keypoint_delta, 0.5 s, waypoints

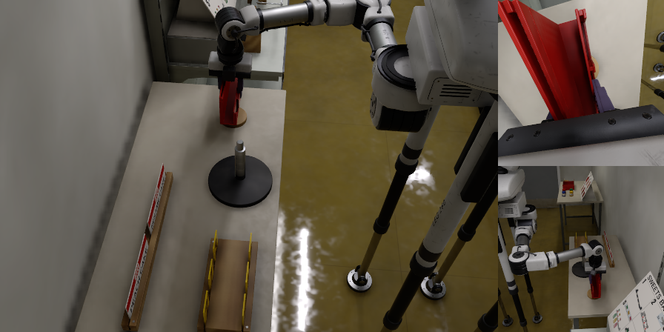R -43 982 1084, -1 100 -1, 100 1 -9, 38. Base. Camera 1845, 1 77 64, 100 -1 0

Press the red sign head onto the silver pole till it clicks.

R506404437510500500490499501
